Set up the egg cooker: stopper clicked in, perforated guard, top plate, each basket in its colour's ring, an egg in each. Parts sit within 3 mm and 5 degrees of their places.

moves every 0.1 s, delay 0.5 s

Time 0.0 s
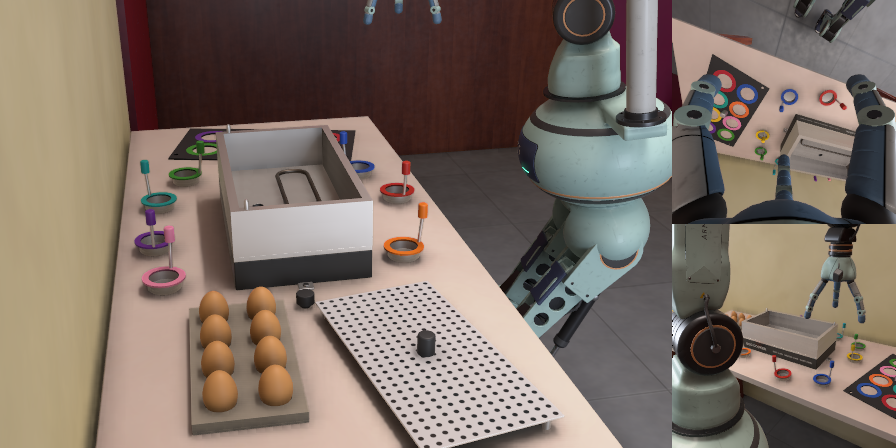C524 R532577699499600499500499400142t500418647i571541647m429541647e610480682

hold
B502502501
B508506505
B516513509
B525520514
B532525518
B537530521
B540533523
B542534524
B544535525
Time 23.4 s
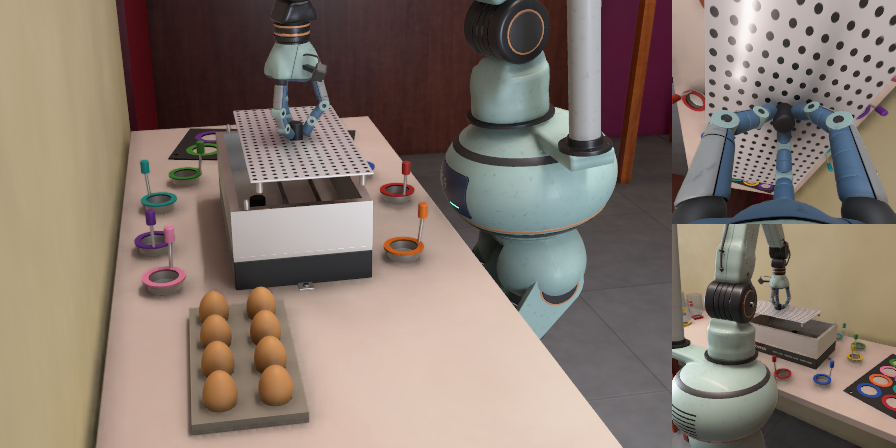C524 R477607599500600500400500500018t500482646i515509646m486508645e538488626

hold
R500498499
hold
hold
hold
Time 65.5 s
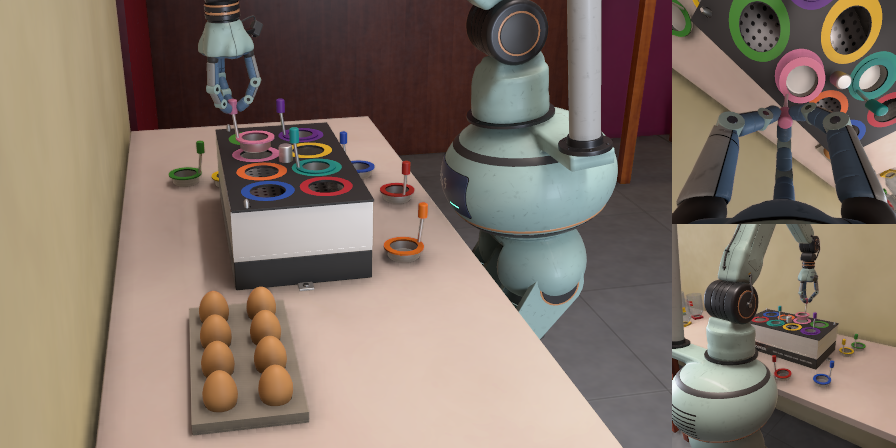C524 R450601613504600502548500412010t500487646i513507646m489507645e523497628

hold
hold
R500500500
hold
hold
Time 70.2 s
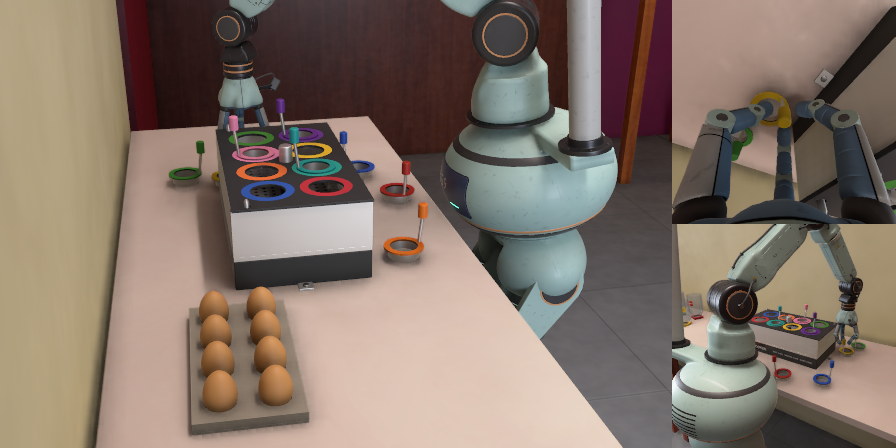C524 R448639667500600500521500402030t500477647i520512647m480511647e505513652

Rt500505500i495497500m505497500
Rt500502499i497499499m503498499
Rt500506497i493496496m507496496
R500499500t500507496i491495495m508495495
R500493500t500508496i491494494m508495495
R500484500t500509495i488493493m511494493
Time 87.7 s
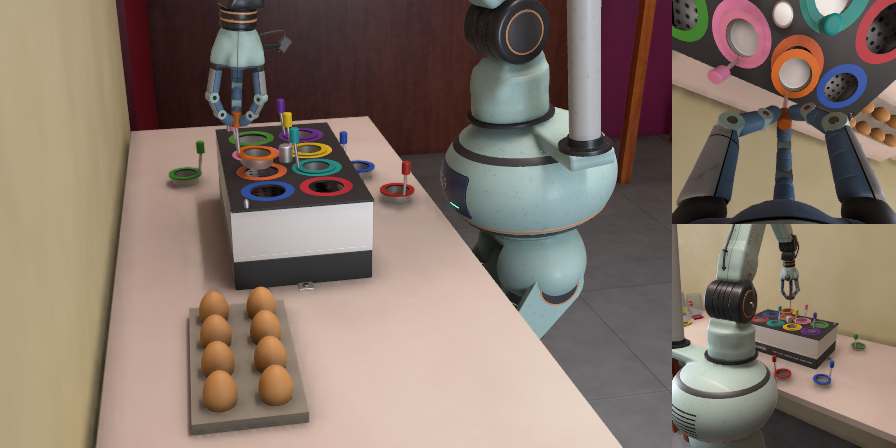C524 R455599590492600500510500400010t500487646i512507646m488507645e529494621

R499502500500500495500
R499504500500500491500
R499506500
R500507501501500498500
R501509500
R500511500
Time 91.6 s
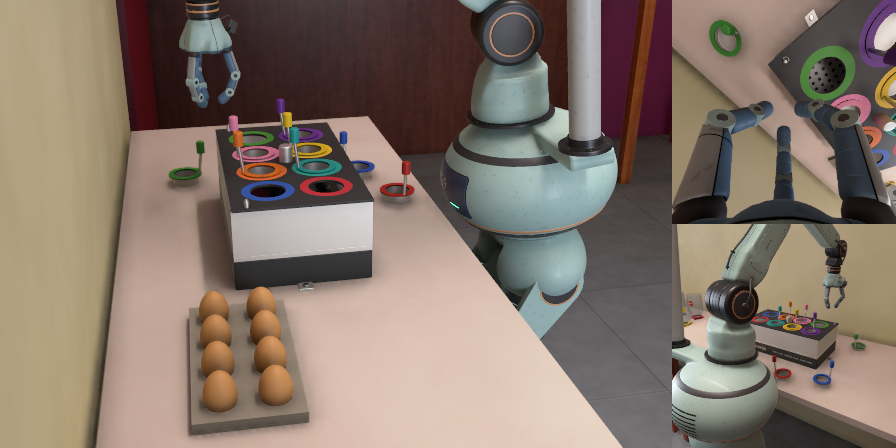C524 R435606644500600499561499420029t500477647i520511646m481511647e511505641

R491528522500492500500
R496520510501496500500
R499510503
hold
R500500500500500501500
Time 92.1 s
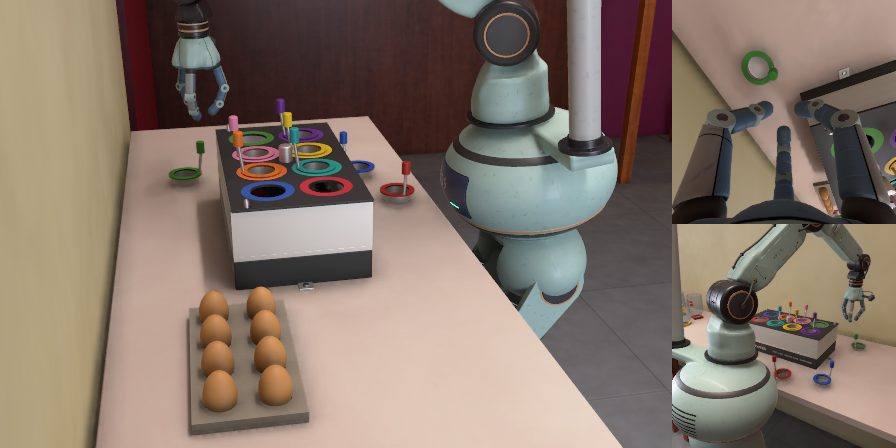C524 R427621666500600499579499439029t500477647i520511646m481511647e500519652

hold
hold
hold
hold
R500507499
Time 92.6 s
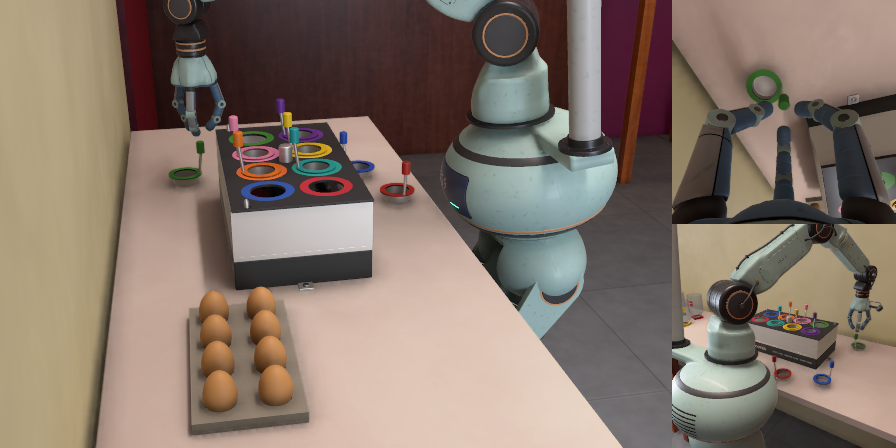C524 R425628671500600500583500444029t500477647i520511646m481511647e498522653

R500515499
R500519499
R500519500
R501516500
R500510500
hold
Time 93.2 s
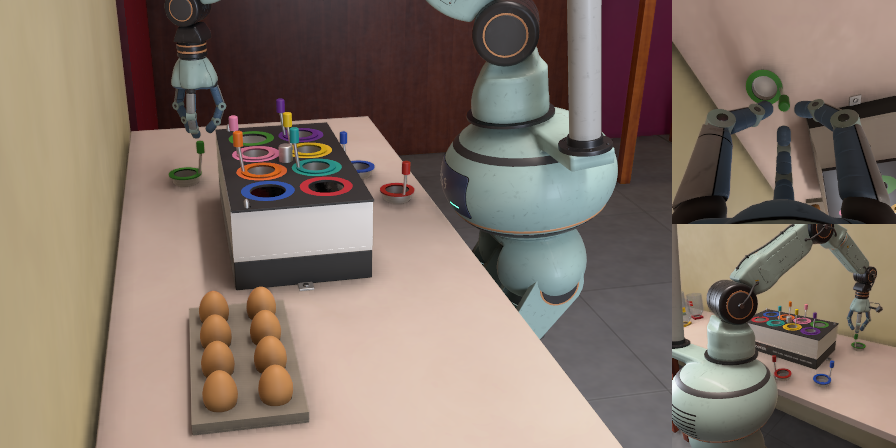C524 R425631671500600500583500444029t500477647i520511646m481511647e497524653

R500502500
R500500500
hold
Rt500506500i496498501m505497500
Ri491495501
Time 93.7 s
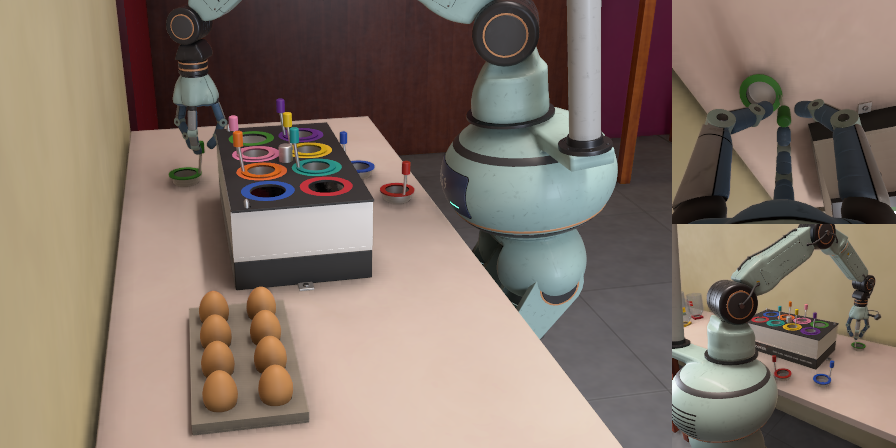C524 R425638670500600500583500444029t500477647i520511646m481511647e495527654

Rt500506499i494497500m505497499
Rt500506499i494497499m506497499
Rt500504499i496498498m505498498
Rt500507497i491495495m509495495
Rt500510495i486492492m513493493
Rm512493493
R500499500
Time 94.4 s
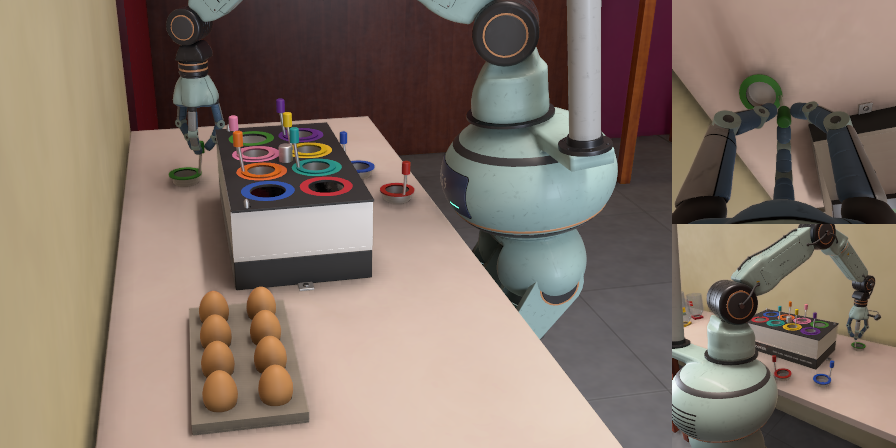C524 R425638670500600500583500444017t500483647i514508647m485508647e495527654

R500493500t500510495i487492492m512493493
R500486500500502500500
R501482499500508500500m513493493
R501480499500514500500t500511494i486491491m514492492
R501480498500517500500t500513493i484490490m516491490
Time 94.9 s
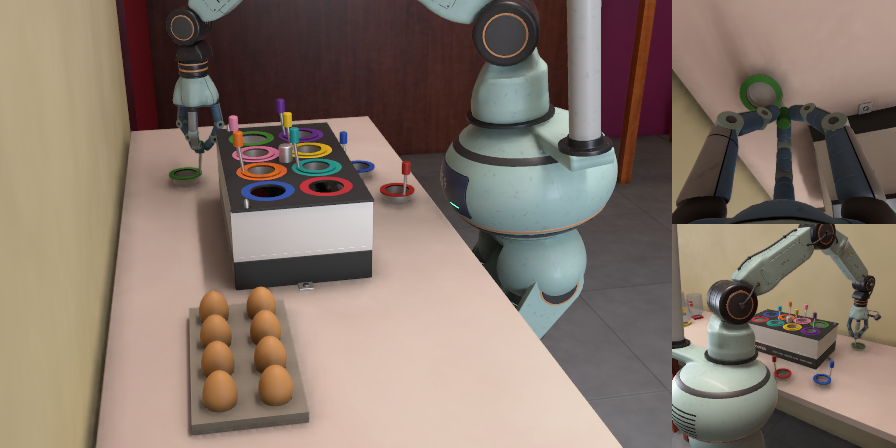C524 R425638670500600500583500444011t500486646i511507646m488507646e495527654

R502483497500518500500
R502484496500519500500
R502485496500519500500
R503485496500519500500
R503485496500519500500
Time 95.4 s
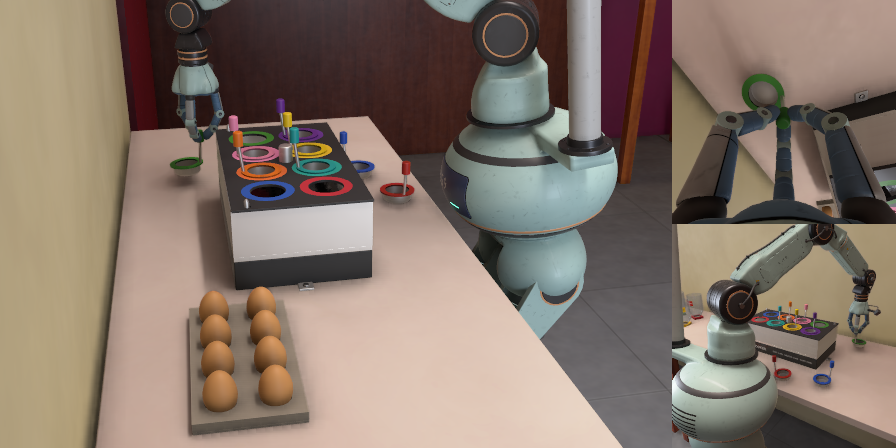C524 R425630670500600500574500432011t500486646i511507646m488506645e498522653

R503485495500519500500
R504486494500519499500
R504486494500518499500
R503486494501518500500
R504486494501518500500
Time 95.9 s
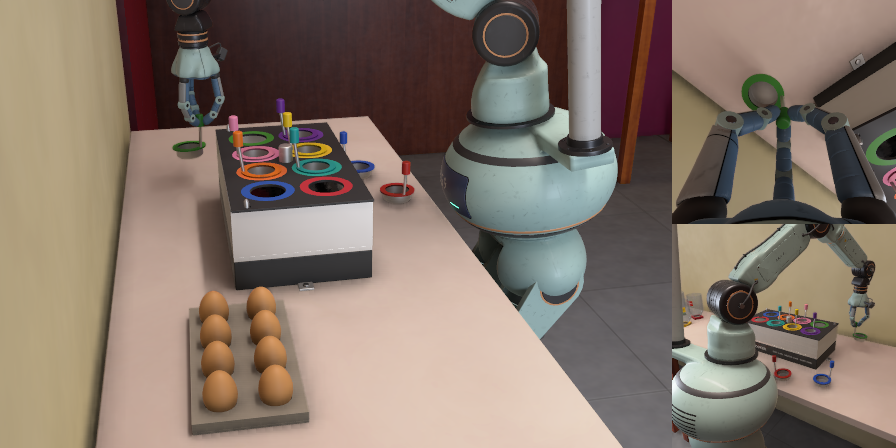C524 R427622668500600500545500411011t500486646i511507646m488506645e502517651

R504486493500519500500
R505487493500519500500
R505487493500519500500
R504487493500519500500
R505487492500518500500
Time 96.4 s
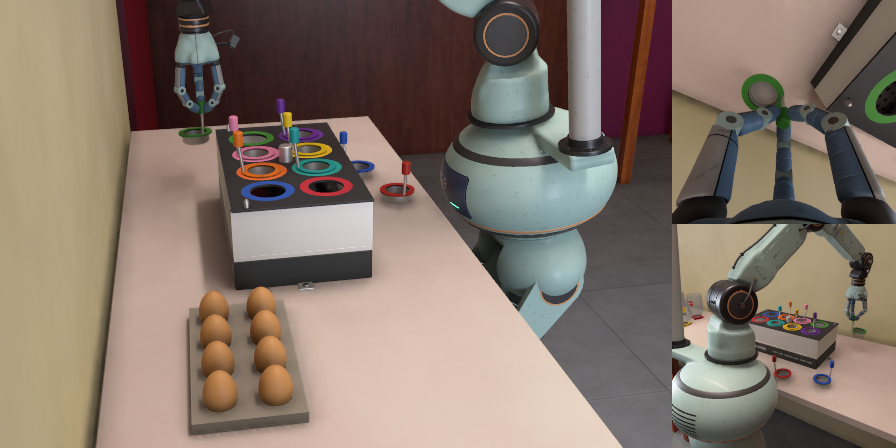C524 R429614665500600500511500401011t500486646i511507646m488506645e505512649

R505487492500518500500
R505488492500518500500
R505488492500519500500
R506488491500519500500
R506488491500518500500t500514492i485489490
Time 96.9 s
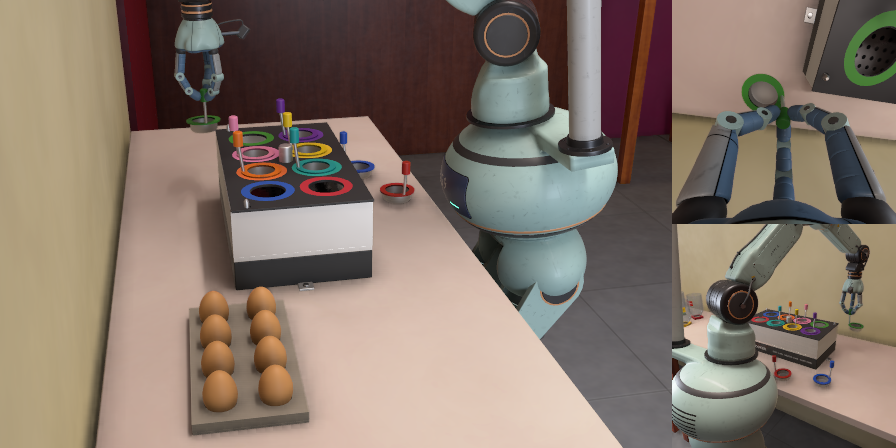C524 R431607661500600500475500403011t500486646i511507646m488506645e509508647

R506489491500518500500
R506489491500519500500
R506489490500519500500
R506490490500518499500
R506490490500518499500
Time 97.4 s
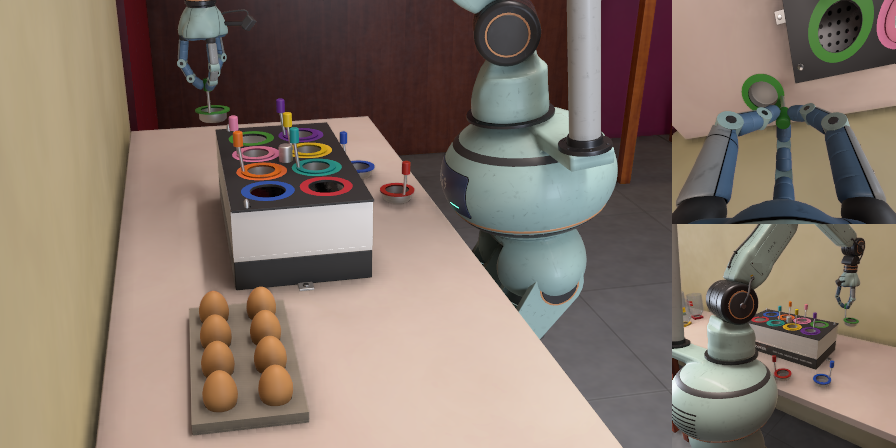C524 R434600656500600500443500418011t500486646i511507646m488506645e514503644

R506491490501519500500
R507491489501519500500
R508491488500519500500
R508493489500518500500
R507494488500518500500
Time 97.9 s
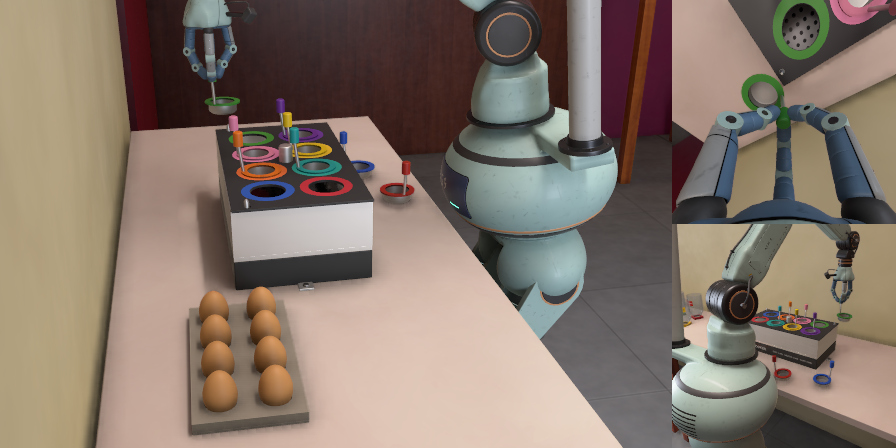C524 R437595651500600500418500443010t500486646i511507646m489506645e518500642

R507496487500518500500
R508499487500519500500
R508501488500519500500
R508505489500519500500
R506509491500518500500
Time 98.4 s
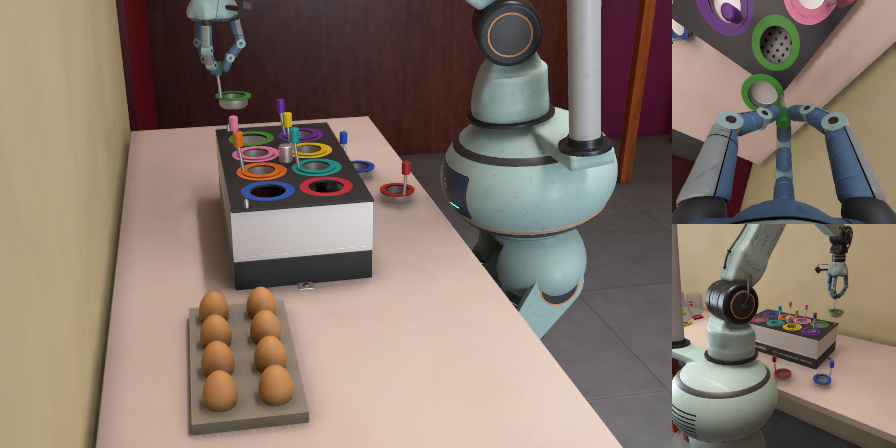C524 R441590645500600500403500476010t500486646i511507646m489506645e522496639

R505513493500518500500
R503515494500517500500
R502515497500513500500
R501514499500509500500
R501508500
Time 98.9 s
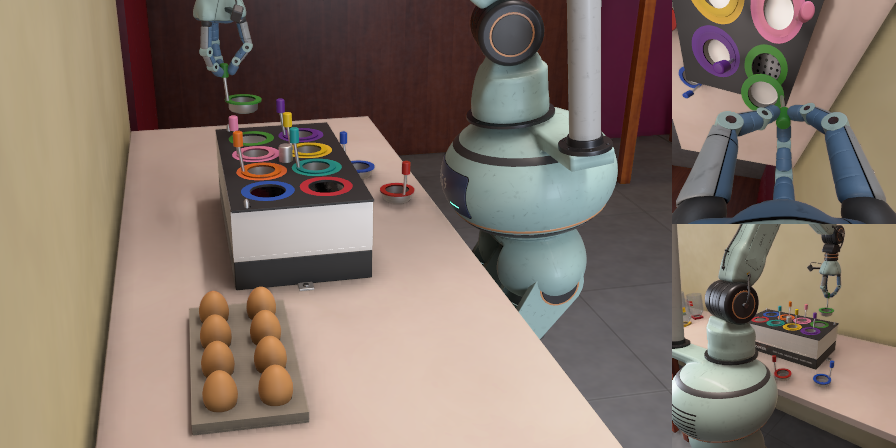C524 R445591638500600500401500511010t500486646i511507646m489506645e525494637

hold
hold
hold
hold
R500500500
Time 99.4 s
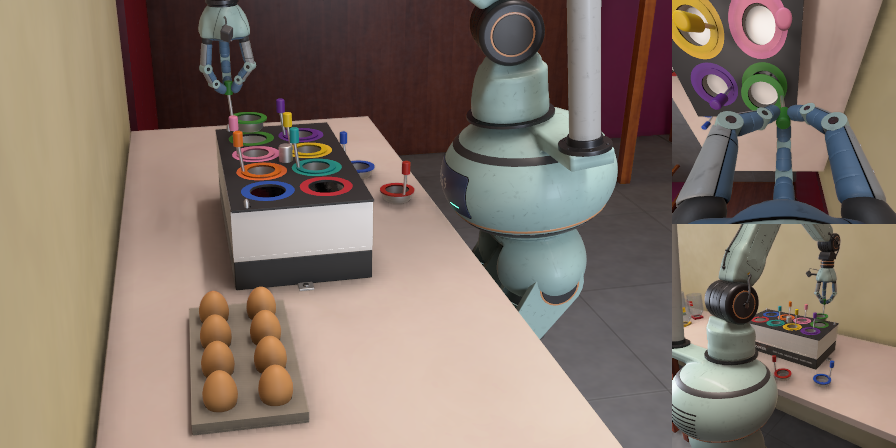C524 R447599636500600500406500535010t500486646i511507646m489506645e523496636

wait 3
R500502500500499498500
R499505499500498496500
R499507499500498497500
R500508500
R500511500
R500515500
R500513500
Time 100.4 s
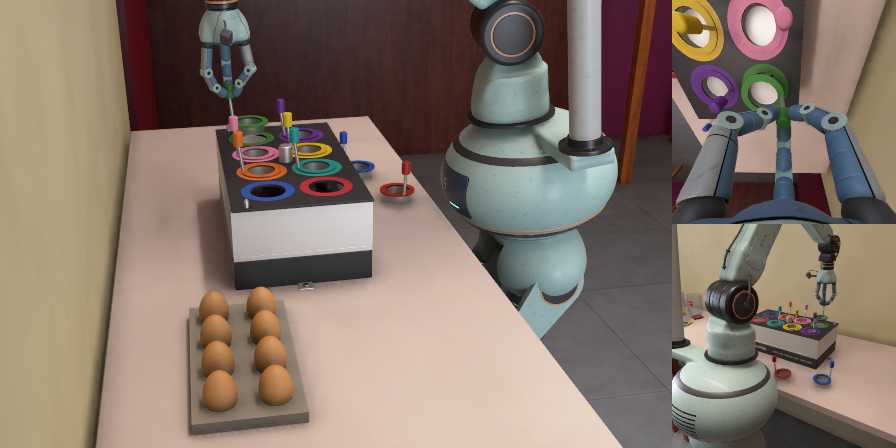C524 R447600636503600500406503534010t500486646i511507646m489506645e521497636

R501510500
hold
hold
hold
hold
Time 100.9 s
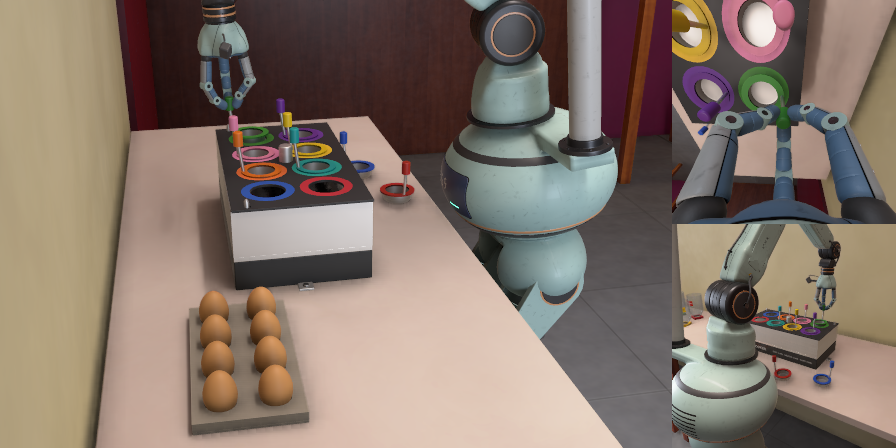C524 R446607636504600500406504533010t500486646i511507646m489506645e518499636

hold
Rt500507497i493494496m508495496
Rt500501500i499500500m501500500
R500499500t500498500i502501500m498501500
R500497500t500496500i503502500m497502500
R500493500t500493500i506504500m494503500
R500486500t500493500i506504500m494504500
R499473501t500496500
R499461501i502501500
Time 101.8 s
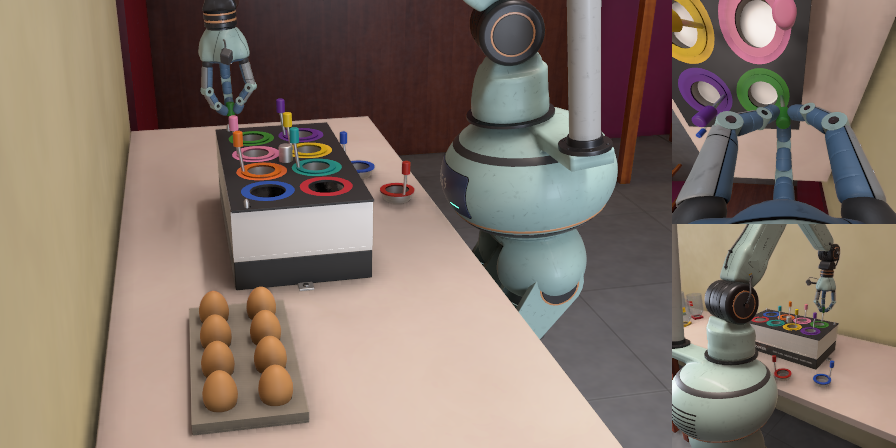C524 R447608636504600500406504533013t500485646i512507646m488507646e518499636

R499455500m499501501
R499455500
R499463500
R500477500
R500490500i501500500
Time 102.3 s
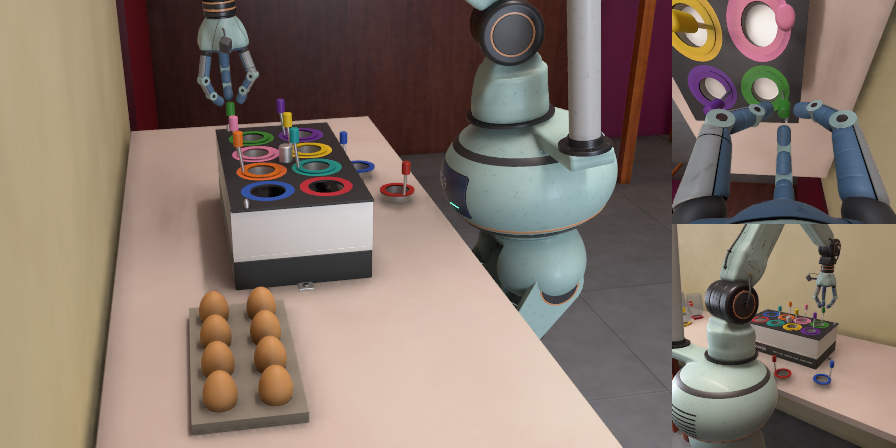C524 R446598636504600500406503533028t500477646i519511646m481511646e523496636

hold
hold
R500500500
hold
B500503500
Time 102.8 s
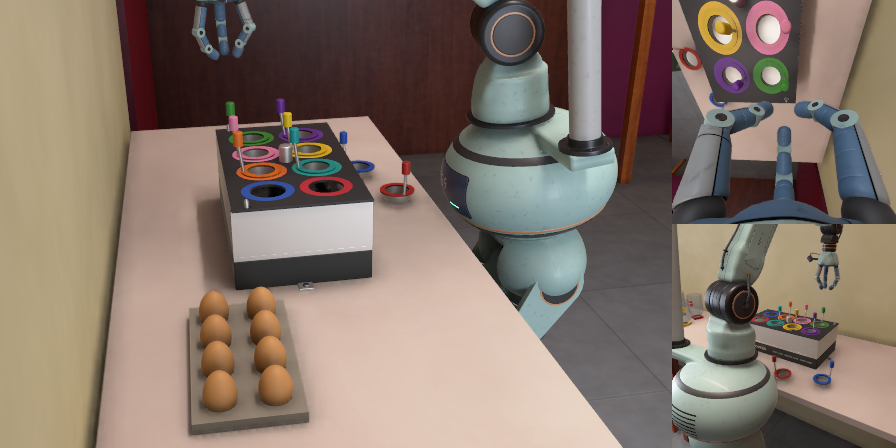C524 R446580636504600500406504533029t500477646i519511646m480512647e527493637

B500507500
B500513500
B500519500
B500524500
B500527501
B500530501
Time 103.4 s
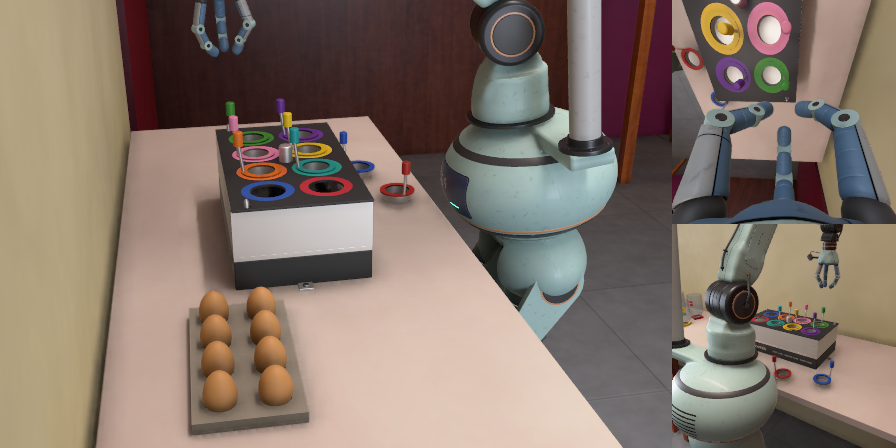C524 R446579635504600500406504533030t500477646i520511646m480512647e528493635

B501533500
B501535500
B500536500
B500536501
B500535501
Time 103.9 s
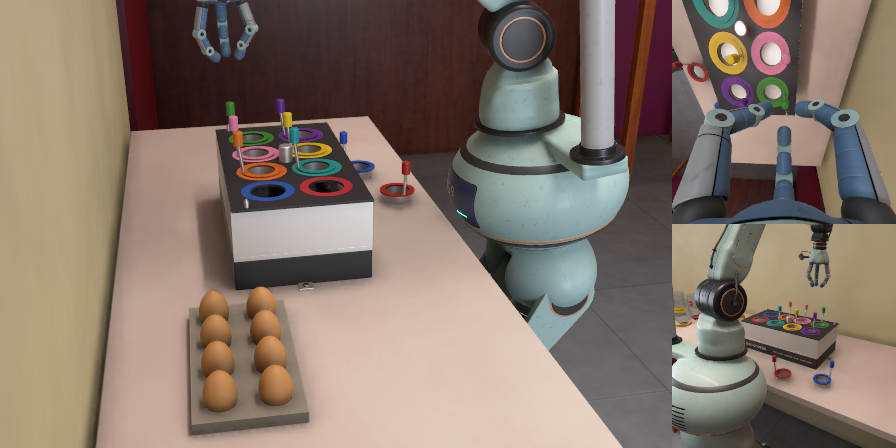C524 R449579621504600500406504533030t500477646i520511646m480512647e530493622

B501533500
B501531500
B500527500
B500523501
B500519501
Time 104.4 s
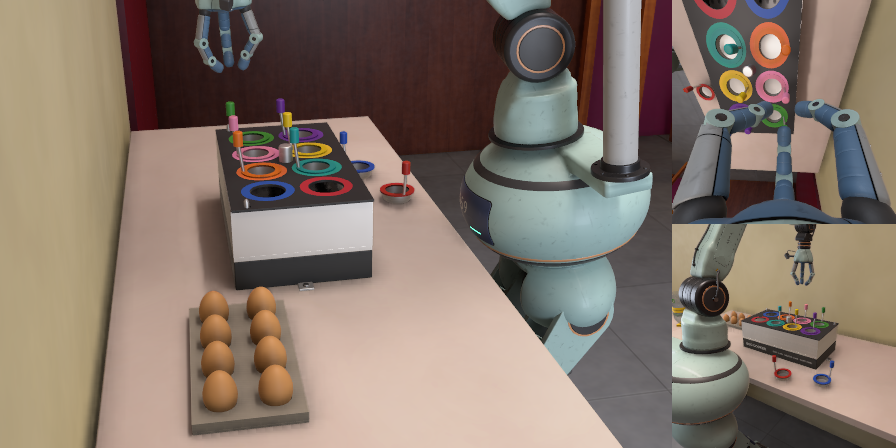C524 R453579602504600500406504533030t500477646i520511646m480512647e534493603

B500514500
B500509500
hold
hold
hold
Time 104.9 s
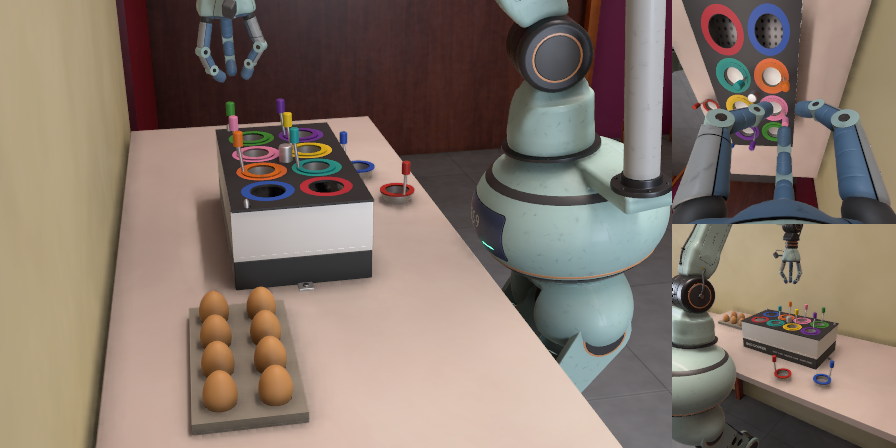C524 R455579587504600500405504532030t500477646i520511646m480512647e536493589

R503500508
R508501516
R514505529
R518510540
R519513544
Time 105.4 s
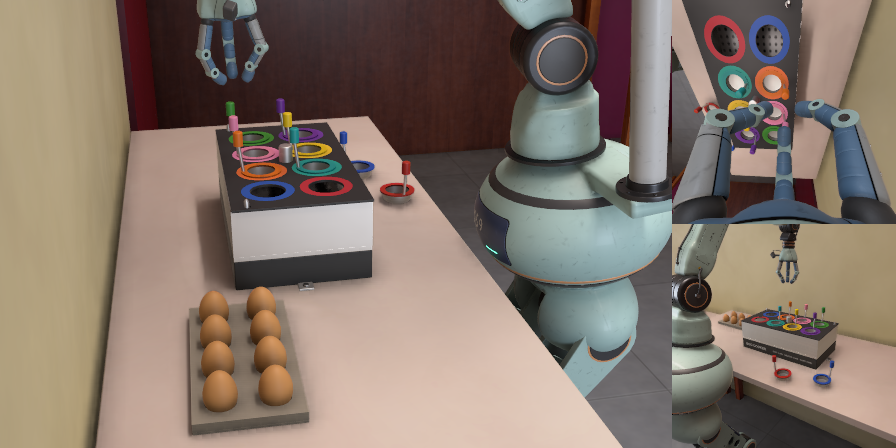C524 R456579586504600500405504532030t500477646i520511646m480512647e537493587

R520515546500500501500
R520516544
R521516545
R520516544501499500500
R520518545
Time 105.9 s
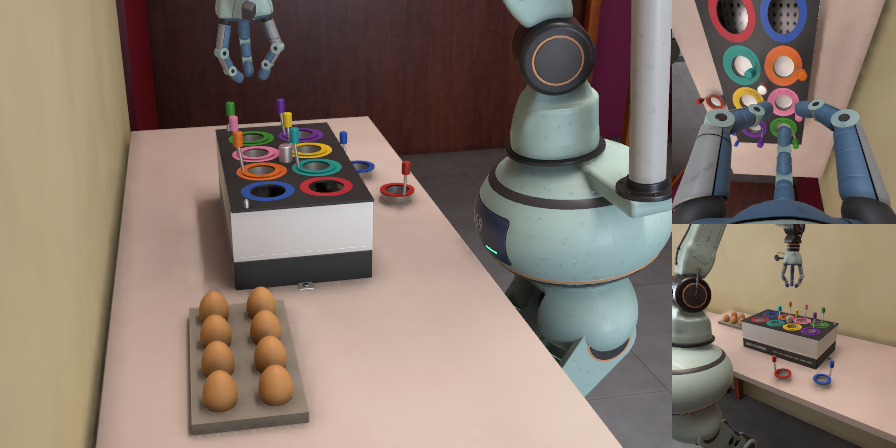C524 R463583603504600500405504532030t500477646i520511646m480512647e542490592

R519518543
R520518544500500500500
R520519544
R520520544
R519520542501499501500
